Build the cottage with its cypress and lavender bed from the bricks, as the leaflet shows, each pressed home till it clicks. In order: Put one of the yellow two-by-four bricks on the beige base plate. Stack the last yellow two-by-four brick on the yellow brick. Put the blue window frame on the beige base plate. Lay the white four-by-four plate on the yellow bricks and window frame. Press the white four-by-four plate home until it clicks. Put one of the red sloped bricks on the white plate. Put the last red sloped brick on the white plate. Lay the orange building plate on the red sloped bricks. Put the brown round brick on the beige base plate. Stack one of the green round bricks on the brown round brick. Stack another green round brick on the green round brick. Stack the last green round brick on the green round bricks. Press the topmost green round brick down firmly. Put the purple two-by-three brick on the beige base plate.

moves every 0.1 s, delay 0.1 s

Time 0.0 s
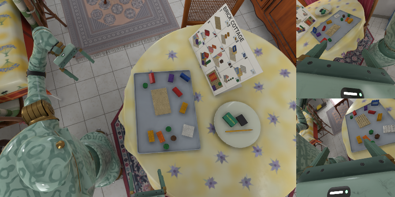C575 R498697224483553583598520508110e488702117 L428698338568555452429535439110e350724346

hold
R499497500 L499497499
R499491499e498490498 L499492499e493488499
R498485499e495480497 L498484499e488478497
R497479499500500499500e493469495 L498478499501500499500e488471497
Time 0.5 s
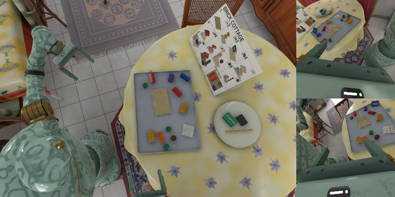C575 R498695224483553583598520508110e488700117 L428695338568555452429535439110e349722346

R498474499e494462494 L498474499e490468499
R500472499e496465496 L499473500e492468501
R501475500e498475499 L500476500e493471500
R500477500e500482502 L500477500e493472499
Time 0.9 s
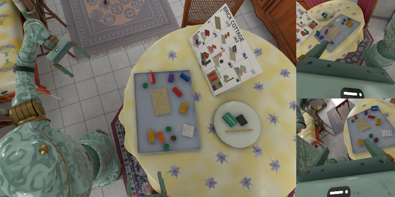C575 R497682223483553583598519507110e486683115 L427683338568555453429536439110e344705346

R500479500e500485503 L500478500e493473499
R500480500e500486503 L500479500e494474499
R500479500e500486503 L500479500e494475499
R500480500e499486503 L500480500e495475499
